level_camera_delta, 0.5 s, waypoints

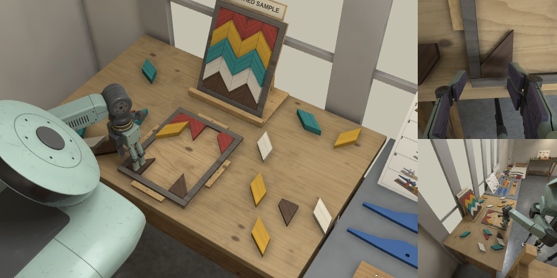R -286 1270 1076, 0 100 0, 78 0 -62, 62. Base. Camera 2177, -3 74 67, 100 3 0

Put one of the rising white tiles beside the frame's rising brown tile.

R369499585500572501494 B500500500
